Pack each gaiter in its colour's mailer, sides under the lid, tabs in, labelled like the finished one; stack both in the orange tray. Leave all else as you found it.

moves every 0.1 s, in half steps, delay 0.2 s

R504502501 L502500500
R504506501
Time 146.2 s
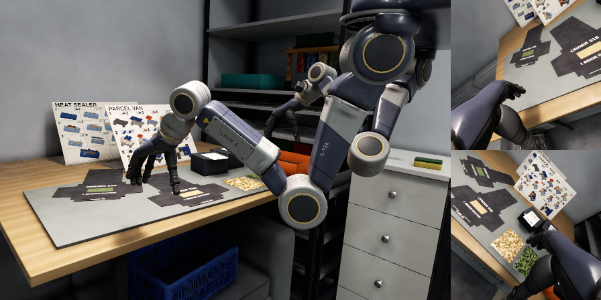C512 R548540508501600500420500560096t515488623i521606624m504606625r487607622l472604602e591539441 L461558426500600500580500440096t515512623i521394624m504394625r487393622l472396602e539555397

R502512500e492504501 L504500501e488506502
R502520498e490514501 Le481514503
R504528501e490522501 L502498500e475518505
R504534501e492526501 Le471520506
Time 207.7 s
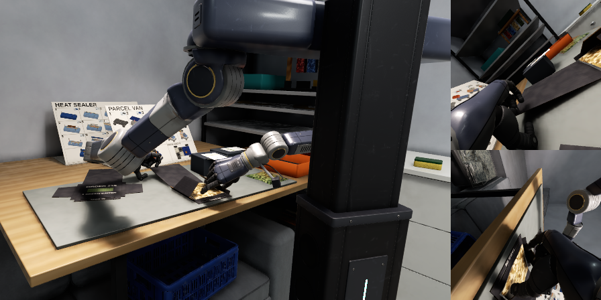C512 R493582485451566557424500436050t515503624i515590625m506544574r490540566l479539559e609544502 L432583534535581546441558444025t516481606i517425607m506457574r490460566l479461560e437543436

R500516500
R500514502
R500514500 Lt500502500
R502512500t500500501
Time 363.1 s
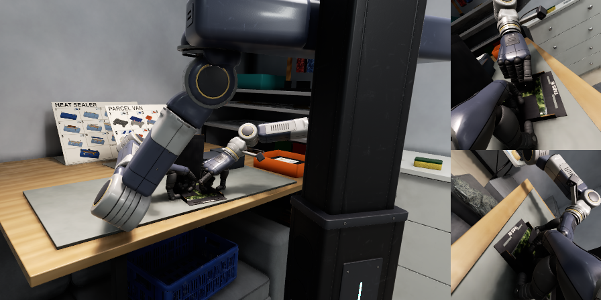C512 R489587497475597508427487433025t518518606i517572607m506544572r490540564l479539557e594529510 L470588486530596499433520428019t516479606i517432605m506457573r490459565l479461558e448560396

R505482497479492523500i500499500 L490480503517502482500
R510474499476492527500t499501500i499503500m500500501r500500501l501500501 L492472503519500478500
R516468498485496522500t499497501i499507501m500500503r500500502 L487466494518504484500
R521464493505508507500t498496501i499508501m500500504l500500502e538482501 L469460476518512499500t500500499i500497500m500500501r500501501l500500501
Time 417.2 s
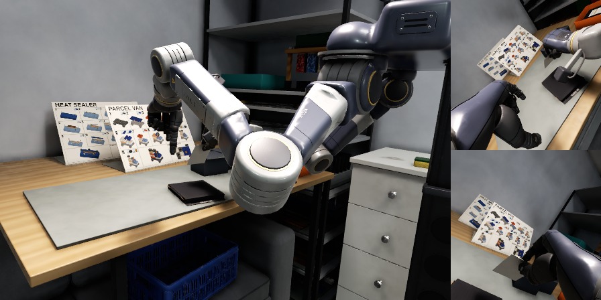C512 R481553500462570561471429564000t515540623i517552625m506544566r490542558l479541553e572552495 L465535441495599516529517406050t515498624i515409625m506457574r490460566l479461559e514530356

R489536480
R500512498500502500500
hold
hold
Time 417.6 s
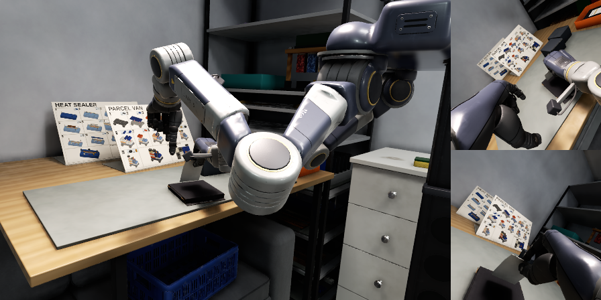C512 R477561494467570563476429566000t515540623i517552625m506544566r490542558l479541553e567547486 L465535441495599516529517406050t515498624i515409625m506457574r490460566l479461559e514530356

hold
hold
R504500501
hold
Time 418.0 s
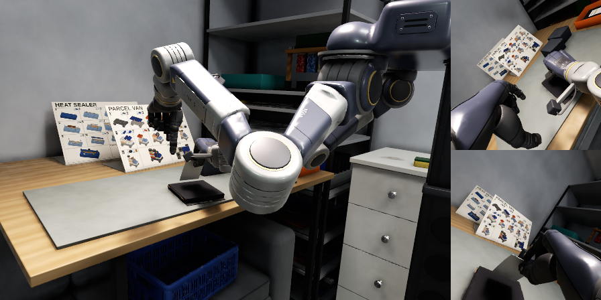C512 R477561495467570563476429567000t515540623i517552625m506544566r490542558l479541553e567547487 L465535441495599516529517406050t515498624i515409625m506457574r490460566l479461559e514530356

hold
R502500500
hold
hold
R504508503
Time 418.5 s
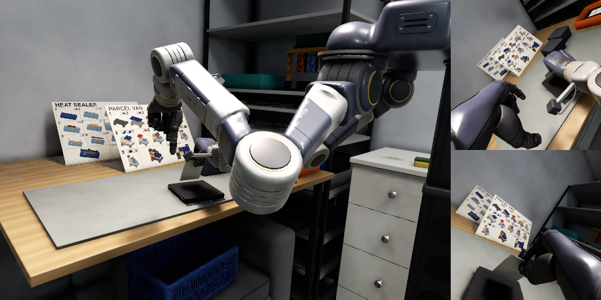C512 R477561495467570563476429566000t515540623i517552625m506544566r490542558l479541553e567547487 L465535441495599516529517406050t515498624i515409625m506457574r490460566l479461559e514530356

R505518507500498500500
R505522507
R506520503
R507518495500498500500
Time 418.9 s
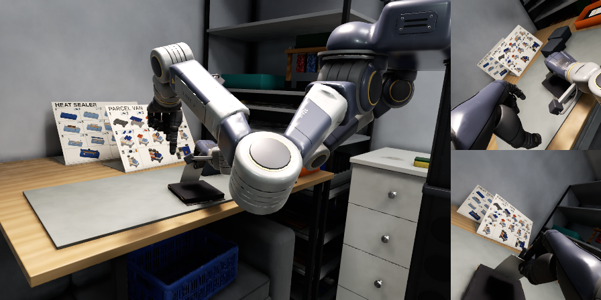C512 R477564496467570563475429566000t515540623i517552625m506544566r490542558l479541553e568548487 L465535441495599516529517406050t515498624i515409625m506457574r490460566l479461559e514530356

R510520485
R511524479500498498500
R513526480502498498500
R512528484
